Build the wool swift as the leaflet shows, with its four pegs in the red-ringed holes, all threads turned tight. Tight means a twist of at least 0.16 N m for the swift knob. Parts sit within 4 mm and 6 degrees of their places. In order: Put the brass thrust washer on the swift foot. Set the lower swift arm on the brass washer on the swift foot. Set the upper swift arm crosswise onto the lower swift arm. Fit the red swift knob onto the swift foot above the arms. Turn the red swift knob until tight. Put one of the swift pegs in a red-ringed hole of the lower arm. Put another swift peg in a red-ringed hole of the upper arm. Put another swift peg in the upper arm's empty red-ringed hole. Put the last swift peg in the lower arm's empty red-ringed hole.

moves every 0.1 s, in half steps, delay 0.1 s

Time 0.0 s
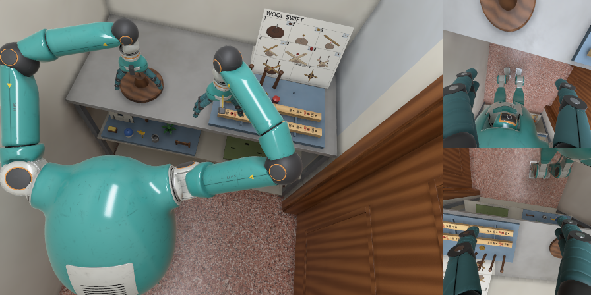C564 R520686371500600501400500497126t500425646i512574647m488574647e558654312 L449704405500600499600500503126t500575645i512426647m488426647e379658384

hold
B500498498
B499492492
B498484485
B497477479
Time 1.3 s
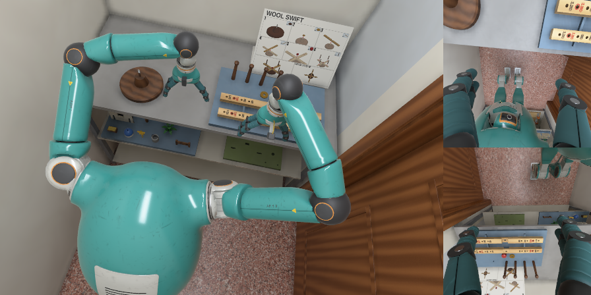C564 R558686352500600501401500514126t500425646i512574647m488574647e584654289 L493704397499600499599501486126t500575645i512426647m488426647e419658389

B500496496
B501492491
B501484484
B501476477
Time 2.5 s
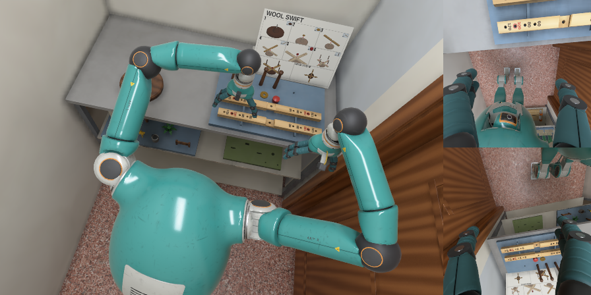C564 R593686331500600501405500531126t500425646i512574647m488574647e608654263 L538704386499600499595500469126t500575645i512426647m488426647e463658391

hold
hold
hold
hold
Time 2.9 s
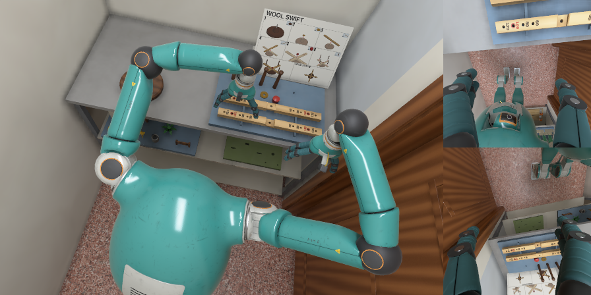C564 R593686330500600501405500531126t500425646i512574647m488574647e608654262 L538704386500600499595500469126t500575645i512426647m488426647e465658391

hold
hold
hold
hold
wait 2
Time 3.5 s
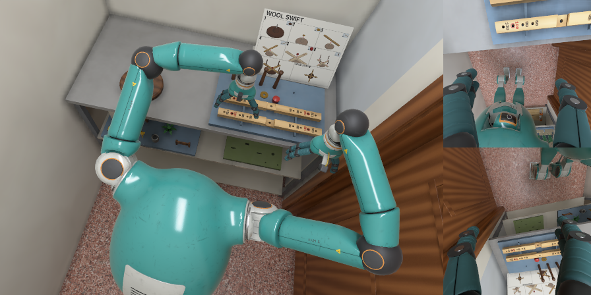C564 R593686330500600501405500531126t500425646i512574647m488574647e608654262 L538704386500600499595500469126t500575645i512426647m488426647e465658391

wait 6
R508516512500496500500t500507500i500493500m500493500 L477512499
R516534524500492500500t500512500i500488500m500488500 L452526501498500499500
R523552535500490500500t500511500i500489500m500489500 L431538501496500499500
R527562541500488500500t500509499i500490499m500490499 L418546500494500498500
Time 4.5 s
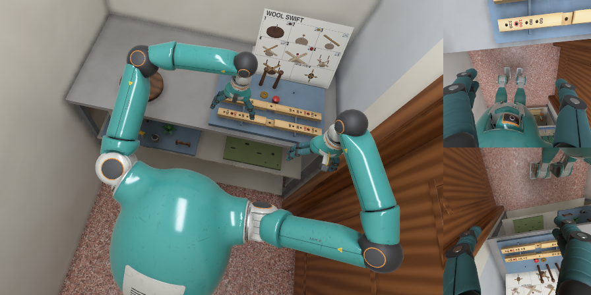C564 R595689333500600501404500529117t500432646i512566647m488566647e610655263 L533706386500600499595500469126t500575645i512426647m488426647e459659393

R529564541500486500500t500507500i500489500m500489500 L410552499494500500500
R528558539500486500500t500506500i500489500m500489500 L406552497494500500500e404524514
R524548533500490500500t500506500i500488500m500488500 L406554497494500500500e401524506
R516534524501494498500t500507500i500489497m500489497 L406554497494500500500
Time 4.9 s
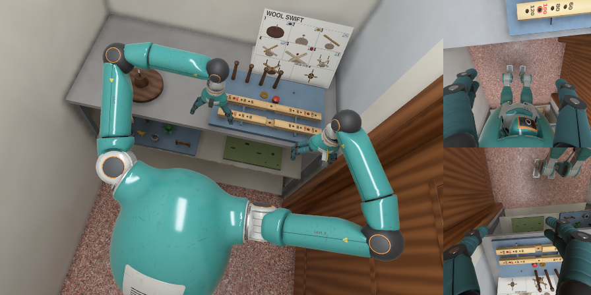C564 R601703342500600500402500519094t500442646i512553647m488553647e617659270 L514717385501600495595497469126t500575645i512426647m488426647e439664397

R507518514503496499500t500507500i500489492m500489492 L406556497494500498500
Rt500508500i500487486m500487486 L407556496494500498500
R500500500t500509497i500495493m500495493 L408556494494500500500
Rt500509493i500496493m500496493 L410558494494500500500
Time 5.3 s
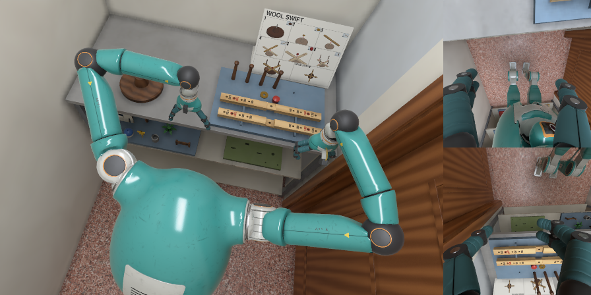C564 R604708345500600501401500516069t500451646i512537639m488537639e619661272 L493729384503600491595494469126t500575645i512426647m488426647e417672396

Rt500509490 L410560494494500498500e405530458
Rt500507491 L408560494494500498500e407528448
Rt500504494 L409558492492500499500e411528441
Rt500503496 L411560491492500499500e418526435
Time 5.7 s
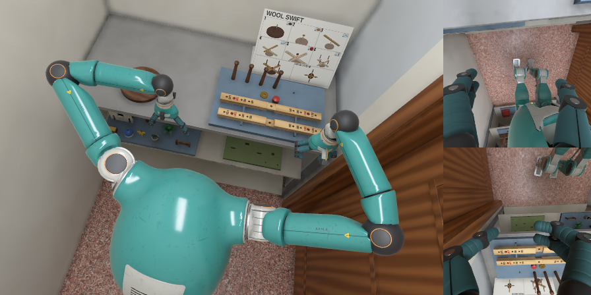C564 R604707345500600501401500516053t500463636i512533632m488533632e619661272 L473742382505599487595491470126t500575645i512426647m488426647e396679387

Rt500502500i500499500m500499500 L414562490494500498500e425524429
Rt500505501i500495499m500495499 L412564489494500498500e433518424
Rt500500498i500501500m500501500 L413566487494500498500
Ri500502500m500502500 L415566488494500498500
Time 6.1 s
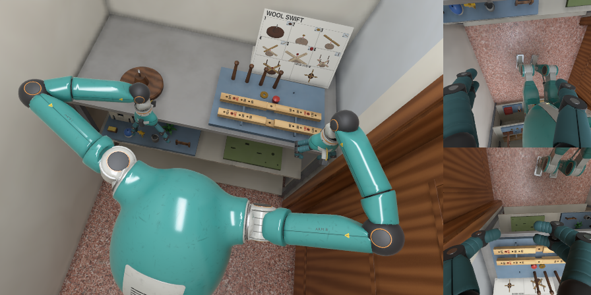C564 R604707345500600501401500516048t500467634i512531632m488531632e619661272 L454756380507598481595488470126t500575645i512426647m488426647e379684372

L417566487494500498500
Ri500501500m500501500 L418566485494500498500e473500438
L419568481494502498500e475500443
L420570479494500498500
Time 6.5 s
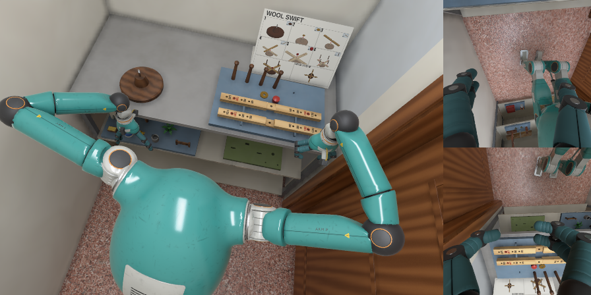C564 R604708345500600501401500516050t500466631i512533632m488533632e619661272 L436771376509597476594484471126t500575645i512426647m488426647e371684356

L422574475494500498500
L426574475494500498500
L427574473494500498500
L430576470494502498500
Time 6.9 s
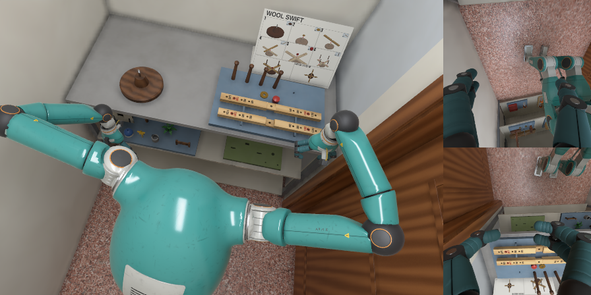C564 R604707345500600501401500516050t500466631i512533632m488533632e619661272 L417789370512595471594480472126t500575645i512426647m488426647e369683349

L436580466496502499500
L439580463496500499500
L443580460494500498500
L446582457494502498500
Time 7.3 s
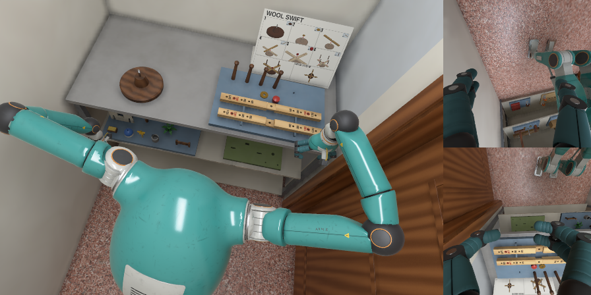C564 R604708345500600501401500516050t500466631i512533632m488533632e619661272 L404804363514594468593477472126t500575645i512426647m488426647e369685353

L451584455496502499500
L457586451498502499500
L463586447498502499500e510570540
L469584443498502499500
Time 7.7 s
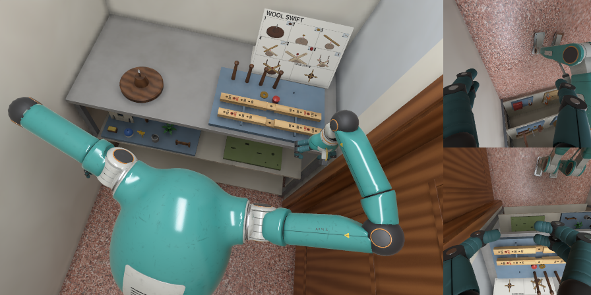C564 R604708345500600501401500516050t500466631i512533632m488533632e619661272 L394823353515592464592474472126t500575645i512426647m488426647e372695365

L475584438497502501500
L479584438499504502500
L485584434
L490584432499504502500
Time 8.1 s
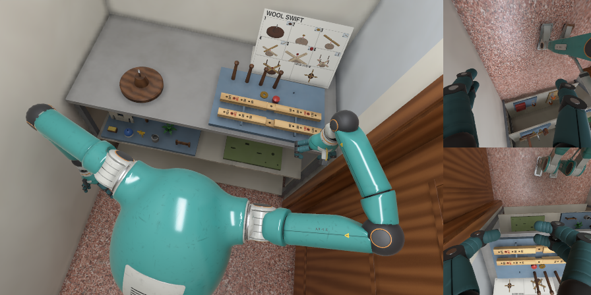C564 R604708345500600501401500516050t500466631i512533632m488533632e619661272 L388841340514592462592474470126t500575645i512426647m488426647e374713370

L497582430501504503500
L502580430503504503500
L505578429502504505500
L510578426502506505500
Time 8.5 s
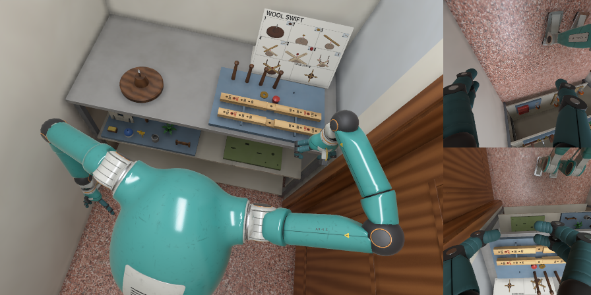C564 R604707345500600501401500516050t500466631i512533632m488533632e619661272 L387859324512592462591475468126t500575645i512426647m488426647e377734368

L514578426503506503500e547598480
L519576426504506506500e547596467
L522572423504506506500e557594464
L526570424504506506500e559590454
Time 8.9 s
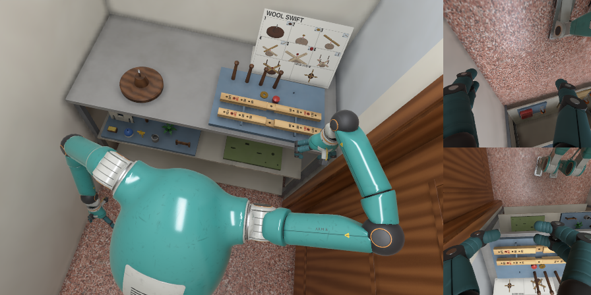C564 R604707345500600501401500516050t500466631i512533632m488533632e619661272 L391876308508593464591478464126t500575645i512426647m488426647e387755363

L528570423506506507500e548580437
L531570422506506507500e546574426
L533568421506506507500e552568417
L536564424508506507500e556560408
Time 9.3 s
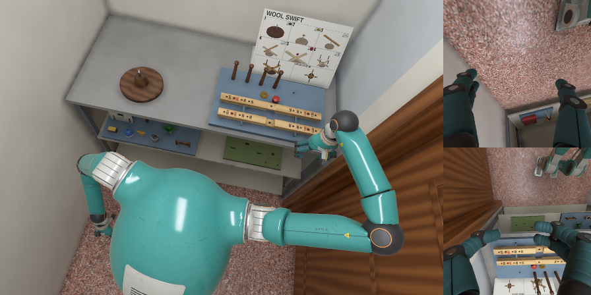C564 R604708345500600501401500516050t500466631i512533632m488533632e619661272 L397892291502594467590483459126t500575645i512426647m488426647e398773350

L538560427507506509500e554550401
L536556430507506509500e554540397
L529544443506506507500e553530409
L521530457505504504500
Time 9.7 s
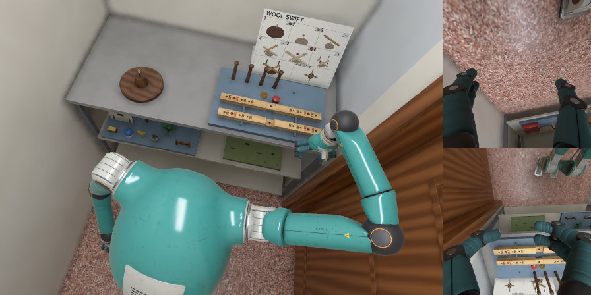C564 R604708345500600501401500516050t500466631i512533632m488533632e619661272 L405905275495596472588491454126t500575645i512426647m488426647e409784328

L513516479
hold
hold
hold
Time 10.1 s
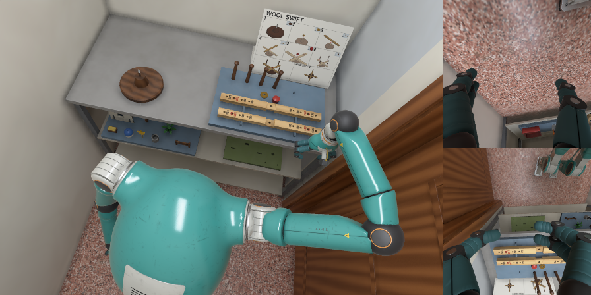C564 R604707345500600501401500516050t500466631i512533632m488533632e619661272 L408910269493596474588493452126t500575645i512426647m488426647e416787318

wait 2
B501501500
B503505500
B507510501
B511516501
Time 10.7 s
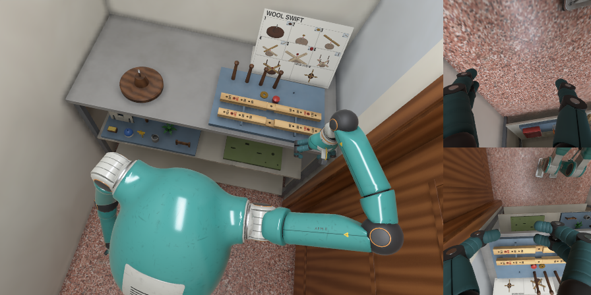C564 R603708346500600501401500516050t500466631i512533632m488533632e618661273 L407909270493596474588493452126t500575645i512426647m488426647e415787319

B514521502
B517525502
B520528502
B522531502
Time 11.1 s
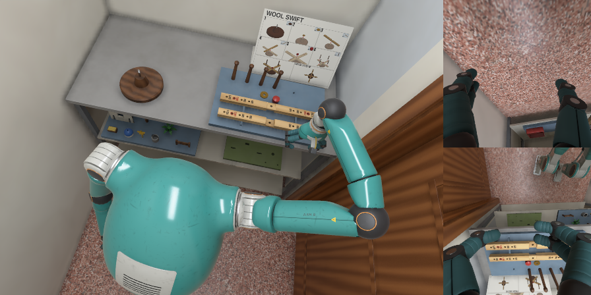C564 R595707356500600501401500515050t500466631i512533632m488533632e612661282 L400910279493596474588493453126t500575645i512426647m488426647e409787327

B523534503
B524536503
B525536503
B525536503
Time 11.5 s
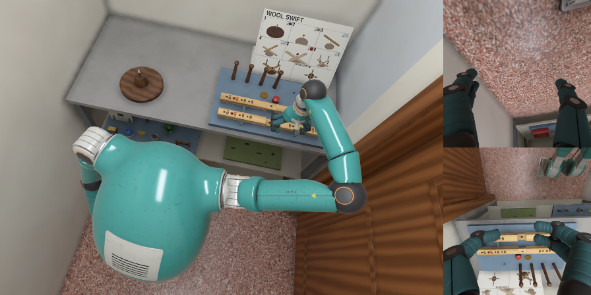C564 R583707372500600501401500515050t500466631i512533632m488533632e601661297 L389910293494596474588493454126t500575645i512426647m488426647e397787341

B524535503
B523533502
B522531502
B520528502
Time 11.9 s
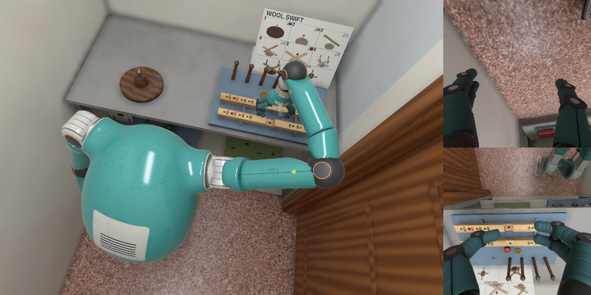C564 R571707387500600501401500514050t500466631i512533632m488533632e589661313 L377910307494596473589493454126t500575645i512426647m488426647e386787355

B517525502
B514520502
B510515501
B507510500
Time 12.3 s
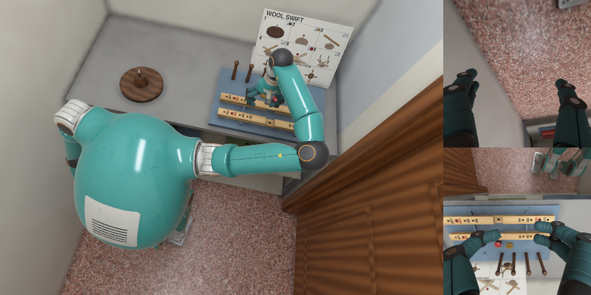C564 R563707398500600501401500513050t500466631i512533632m488533632e581661324 L370910316494596473589493455126t500575645i512426647m488426647e377787365

hold
hold
hold
hold
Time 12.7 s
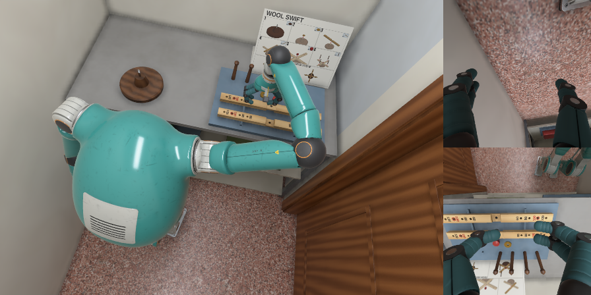C564 R562708399500600501401500513050t500466631i512533632m488533632e579661327 L369910318494596473589493455126t500575645i512426647m488426647e375787367

hold
hold
hold
R500524500500496500500
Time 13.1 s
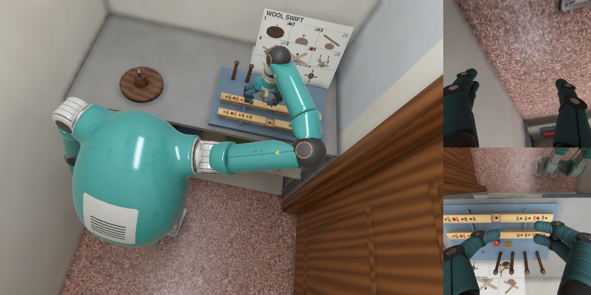C564 R562708399500600501401500513050t500466631i512533632m488533632e579661327 L369910317494596473589493455126t500575645i512426647m488426647e375787367

R498550499500492500500
R499572497500488500500
R500586500500486500500
R504590512500484500500
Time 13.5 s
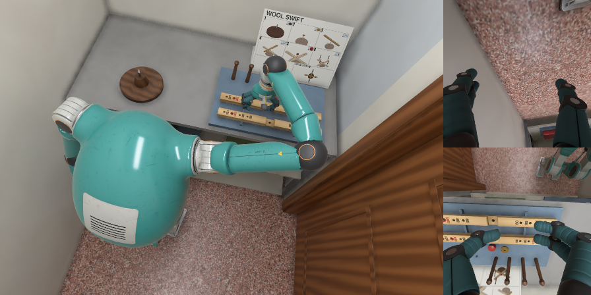C564 R562720399500600501400500506050t500466631i512533632m488533632e582665327 L369910318494596473589493455126t500575645i512426647m488426647e375787367

R511582526500484500500e538560534
R516552536500486500500
R518520542502490501500e557640563
R520506542502494501500
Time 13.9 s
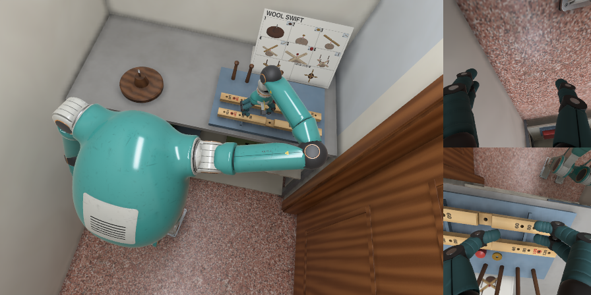C564 R565734405499600500400499496050t500466631i512533632m488533632e591681334 L369910317494596473589493455126t500575645i512426647m488426647e375787367

R518502542501494498500
R522502554501490498500e505542558
R533502575501486498500e498528570
R539504591501484498500e495516578
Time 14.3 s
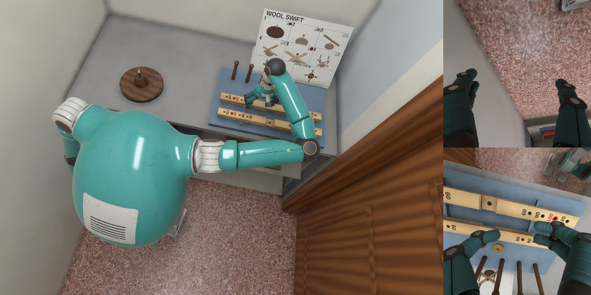C564 R570735416499600501401499489050t500466631i512533632m488533632e596699347 L369910318494596474589493455126t500575645i512426647m488426647e375787367

R540512593501484498500e490504574
R539520591501484498500e486498568
R539532586501484498500e483510564
R536544577503484499500
